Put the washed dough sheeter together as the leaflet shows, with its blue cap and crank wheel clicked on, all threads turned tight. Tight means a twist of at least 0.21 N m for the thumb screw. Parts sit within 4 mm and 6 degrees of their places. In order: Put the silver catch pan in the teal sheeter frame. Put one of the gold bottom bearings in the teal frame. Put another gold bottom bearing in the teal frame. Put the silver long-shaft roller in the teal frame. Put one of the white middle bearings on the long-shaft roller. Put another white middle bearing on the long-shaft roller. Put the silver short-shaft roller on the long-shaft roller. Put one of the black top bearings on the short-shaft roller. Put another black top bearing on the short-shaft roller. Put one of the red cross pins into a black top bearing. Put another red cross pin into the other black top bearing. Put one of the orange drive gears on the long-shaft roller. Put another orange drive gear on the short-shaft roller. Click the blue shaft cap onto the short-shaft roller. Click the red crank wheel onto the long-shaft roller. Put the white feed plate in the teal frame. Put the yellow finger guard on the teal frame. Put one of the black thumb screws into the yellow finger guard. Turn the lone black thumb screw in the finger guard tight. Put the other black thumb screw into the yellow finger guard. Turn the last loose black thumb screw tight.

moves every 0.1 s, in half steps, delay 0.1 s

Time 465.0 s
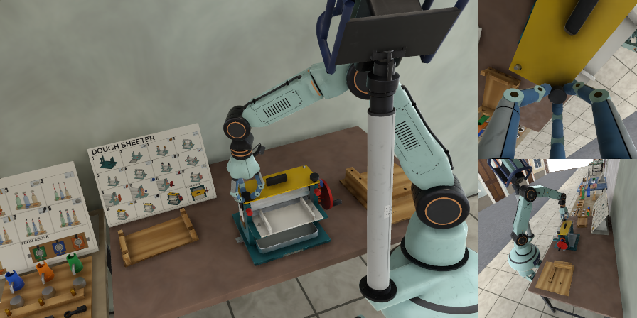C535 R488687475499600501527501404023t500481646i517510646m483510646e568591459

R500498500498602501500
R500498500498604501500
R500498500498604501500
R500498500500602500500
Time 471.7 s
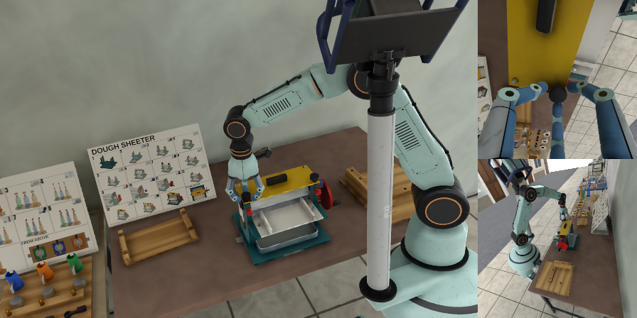C535 R488687475498600501512501401037t500474646i523513647m477514647e568591459

R500500500502398499500
R500500500502396499500
R500500500502396499500
R502500499500420500500
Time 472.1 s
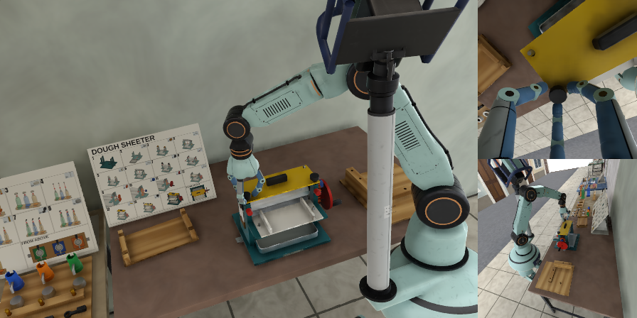C535 R488687475499600501578502438037t500474646i523513647m477514647e568591459

R500500500500464500500
R500500500
R500500500500500500500
hold
hold
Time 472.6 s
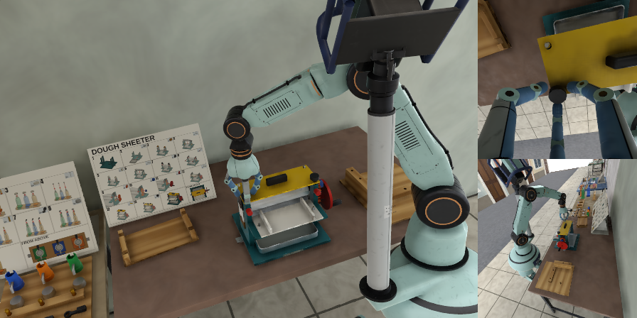C535 R488687475499600501592502460037t500474646i523513647m477514647e568591459

Rt500505500i496498500m505497500
hold
Rt500505500i496498500m505497500
Rt500504500i496498500m504497499
Rt500502499i497498499m505497498
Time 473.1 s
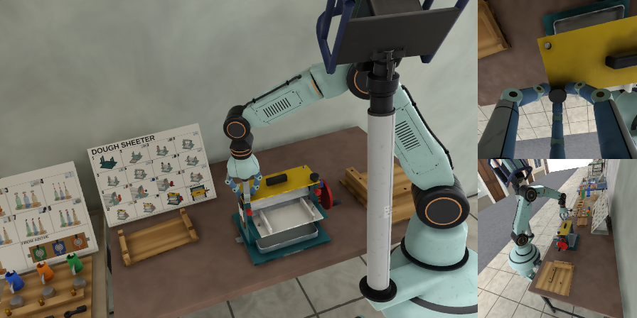C535 R488687475499600501592502460028t500479646i519511647m481511647e568591459

Rt500507496i490495495m511493494
Rt500512494i485491491m517490490
Rt500513494i484491491m518490490
R500500500500522500500t500512495m517490491
R500500500500564500500i485492492
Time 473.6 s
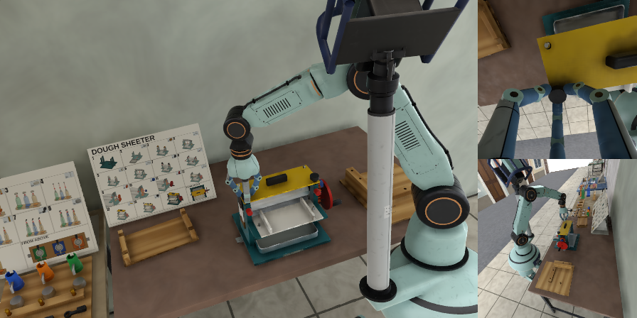C535 R488687475499600501592502460024t500481646i517510646m483510646e568591459

R500500500498592501500
R500500500498602501500t500512494i483492491m517489490
R500500500500602500500t500514493i481490489m519488488
R500500500500602500500t500516492i479489488m522486487
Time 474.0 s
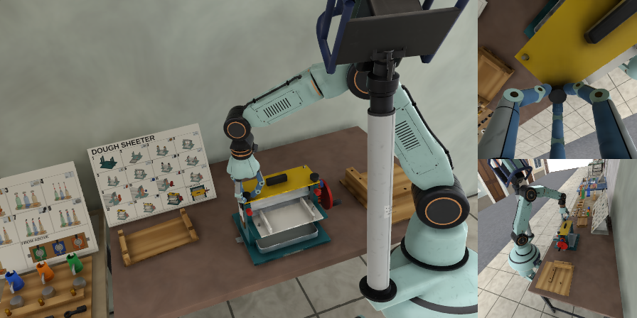C535 R488687475499600501553502415023t500481646i518509646m483510646e568591459

R500498500498604501500t500517492i478489487m523486486
R500498500498604501500m522486486
R500500500498604501500
R500500500498602501500
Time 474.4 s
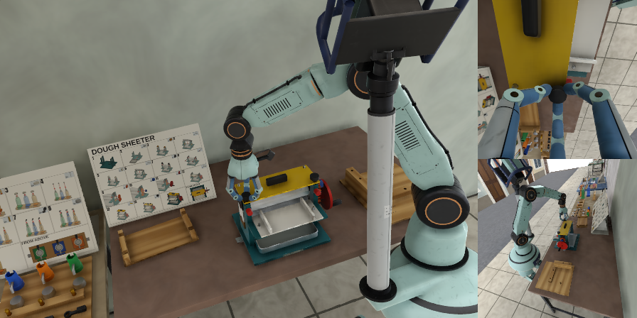C535 R488687475499600501478501402023t500481645i518509645m483510646e568591459

R500498500498602501500
R498500501500602500500
R498500501500602500500
R498498501498602501500
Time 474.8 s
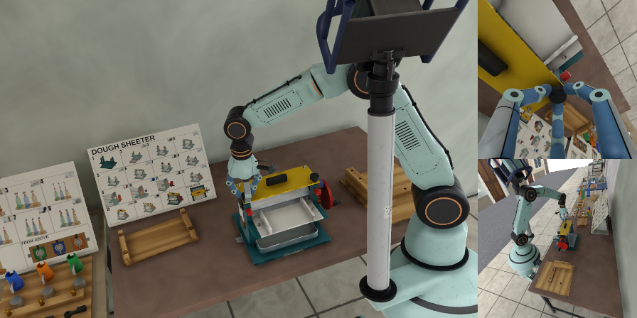C535 R489687475499600501416500446023t500481645i518509645m483510646e568591459

R498498501498604501500
R498500501498604501500
R498500501498602501500
R498498501500602503500
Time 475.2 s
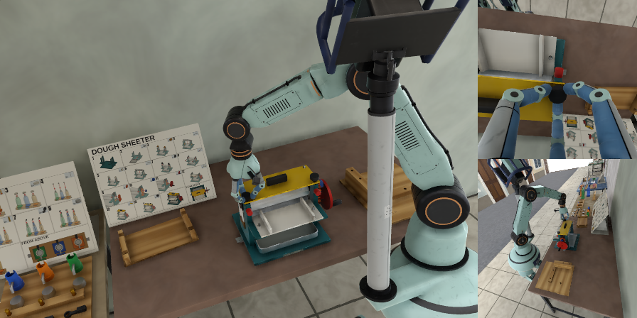C535 R489687475499600501401499511023t500481646i518509645m483510646e568591459

R498500501501602502500
R498500501500602500500
R498498501498602501500
R498498501500602503500
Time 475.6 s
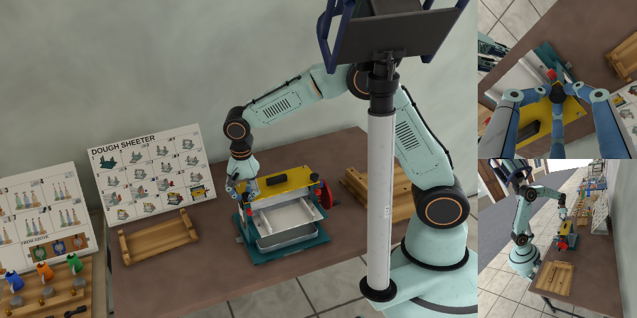C535 R488687475499600501436498577023t500481646i517509645m483510646e568591459

R498500501500602503500i477490487m522485486
R498500501498602501500
R498498501500602500500
R500500500500602500500
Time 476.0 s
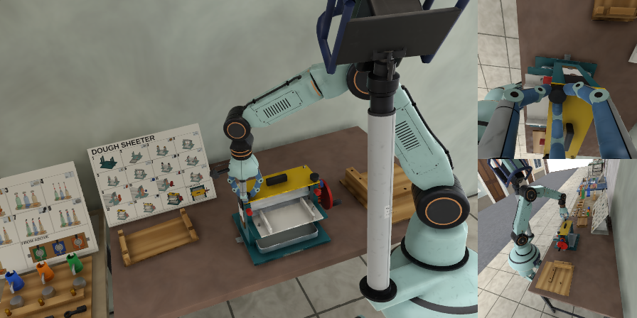C535 R488687475499600501518500598023t500481646i517510645m483510646e568591459

R500500500501602502500
R501500502500602500500
R500500500498604501500
R500500500498602501500
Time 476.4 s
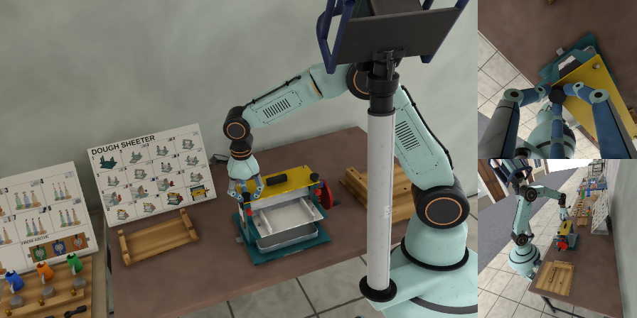C535 R488687475499600501582500558023t500481646i517510645m483510646e568591459

R500500500500580500500
R500500500500538500500
Rt500515493i482491490m520488488
Rt500511495i485493493m516490492
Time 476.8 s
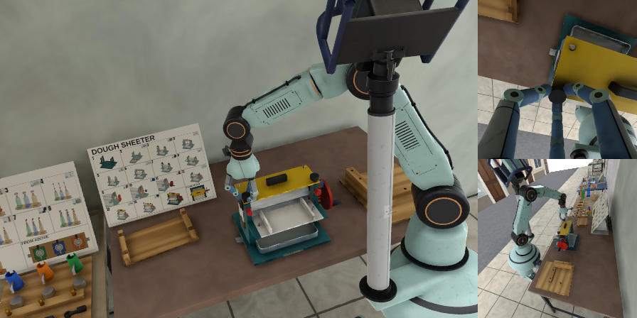C535 R488687475499600501600501506023t500481646i517510645m483510646e568591459

R500500500502500499500m516490491
hold
R500500500i485493492
Rt500506497i492496496m509495496
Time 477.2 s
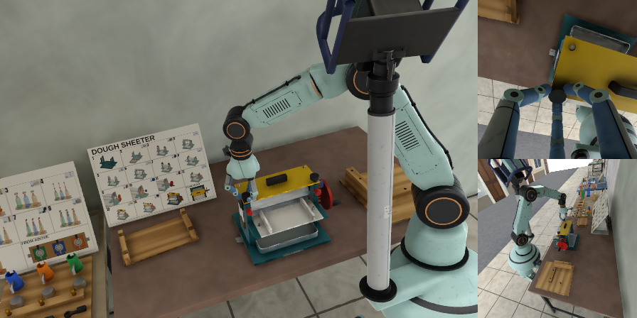C535 R488687475499600501600501506025t500480646i518510646m482510647e568591459

Rt500499500i499500500m500499500
Rt500498500i502501500m498501500
Rt500496500i503502500m497502500
Rt500496500i503502500m497502500
Rt500498500
Rt500498500i502501500m498501500
Ri502501500
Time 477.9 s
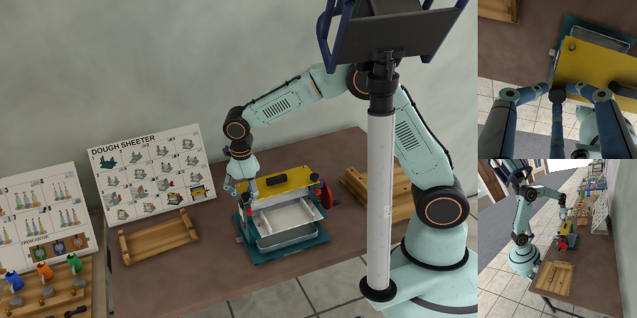C535 R488687475499600501600501506033t500476646i521512646m478512647e568591459

R500500500500476500500t500498501m499501500
R500500500500436500500
R500500500500408500500
R500500500500398500500
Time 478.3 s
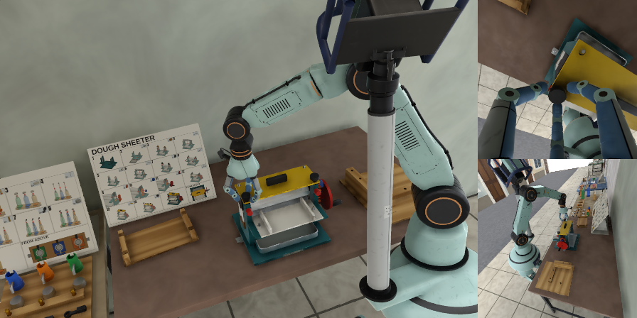C535 R488687475499600501596501528037t500474647i522513646m477513647e568591459

R500500500500396500500
R500500500502398499500
R500500500502398499500
R500500500500398500500
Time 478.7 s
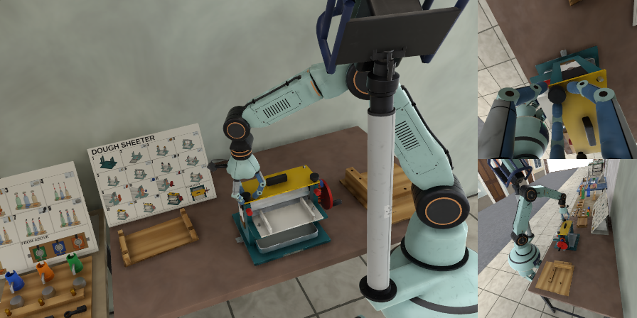C535 R488687475499600501550499587037t500473647i523513646m477513647e568591459

R500500500500398500500
R500500500502398499500
R500500500502396499500
R500500500500398500500
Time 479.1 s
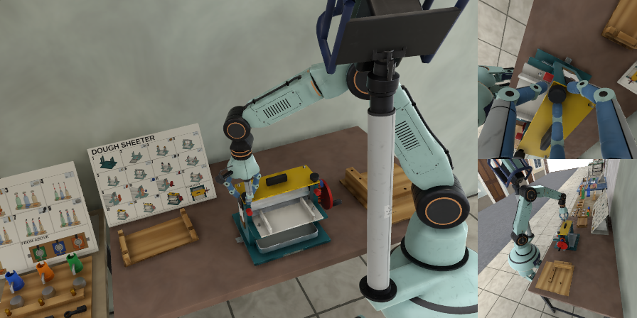C535 R488687475499600501475498597037t500473647i523513646m477513647e568591459

R500500500500398500500
R500500500502398499500
R500500500502396499500
R500500500502398499500
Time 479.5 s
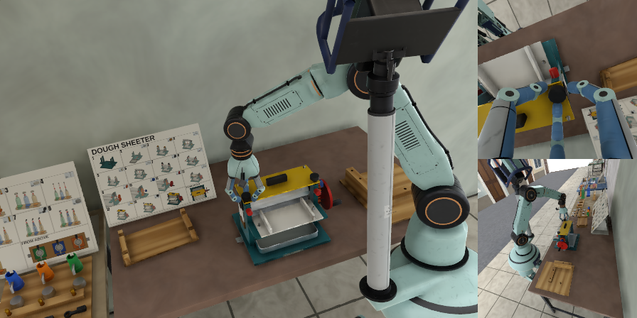C535 R488687475499600501414498551037t500473647i523513646m477513647e568591459

R500500500502398499500
R500500500502398499500
R498500501500398497500
R500500500500398497500
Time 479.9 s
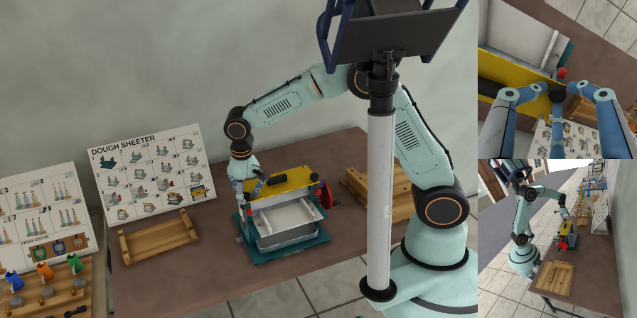C535 R488687475499600502405499467037t500473647i523513646m477513647e568591459

R500500500500396500500
R500500500500398500500
R500500500502398499500
R500500500502398499500
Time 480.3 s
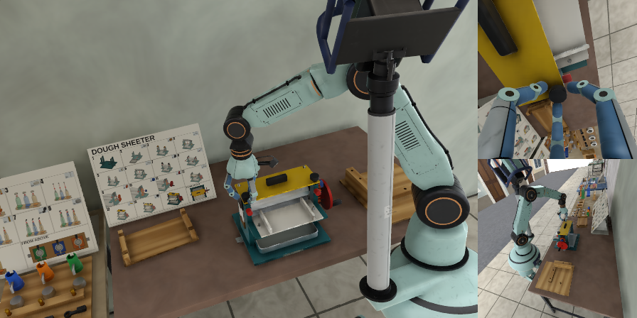C535 R488687475499600501447500415037t500473647i523513646m477513647e568591459

R500500500500398500500
R500500500500398500500
R500500500502422499500
R500500500502460499500
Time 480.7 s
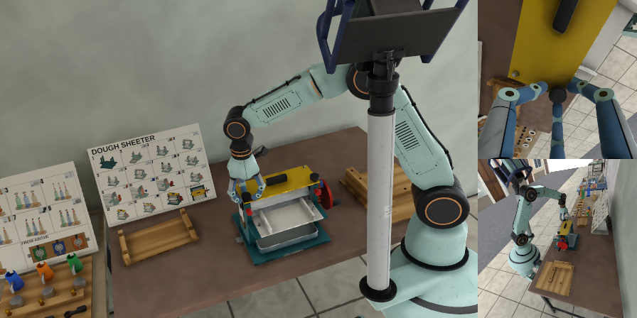C535 R488687475499600501521501402037t500473647i523513646m477513647e568591459

hold
hold
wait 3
R500502500
hold
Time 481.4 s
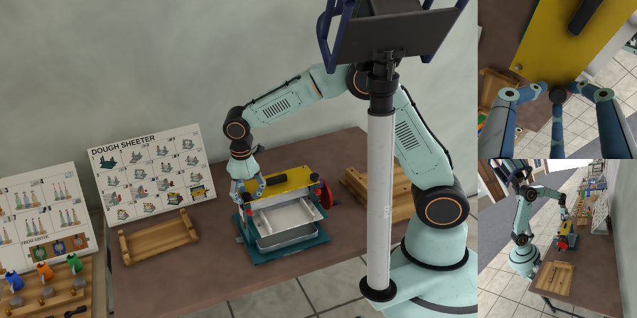C535 R488687475499600501538502408037t500473647i523513646m477513647e568591459

hold
hold
Rt500506500i496498501m505497500
hold
Rt500506500i496497500m505497500
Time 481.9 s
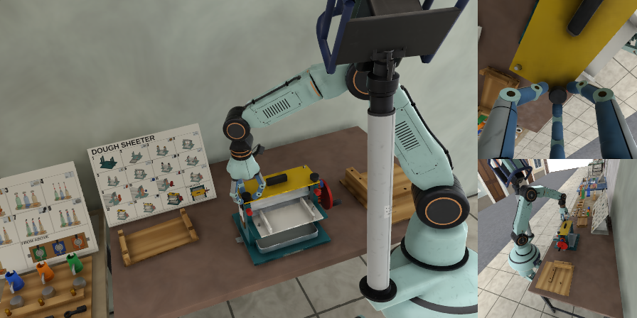C535 R488688475499600501538502407032t500477647i521512647m479512647e568591459

Rt500501499i498499499m502499499
Rt500508497i489494495m511494495
Rt500516492i479488488m521488488
Rt500523487i471483480m529483480
Rt500521488i473485482m527484481
R500498500498524501500t500518491i477487486m523487485
R500498500498566501500m524486485
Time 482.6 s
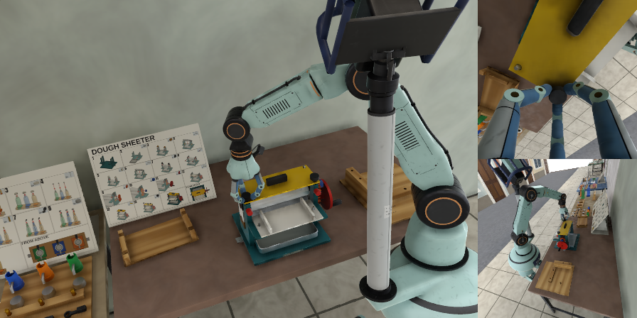C535 R488688475499600501538502407023t500482645i517510646m483510646e568591459

R500498500500594500500i476487485
R500498500500602500500t500519490i474486483m525484483
R500498500500604503500t500522488i471485481m528483480
R500498500500604503500t500525486i468483477m531481477
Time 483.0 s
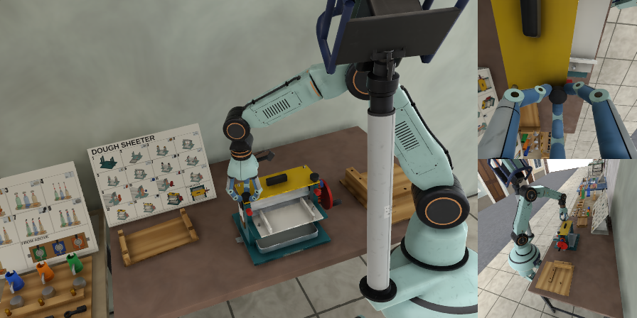C535 R488688475499600501478501403023t500481646i518510646m483510646e568591459

R499498498498604501500t500526485i467483476m532481475
R497498500497604500500t500525485
R498498501498604501500i468483477m531481476
R498498501500604500500
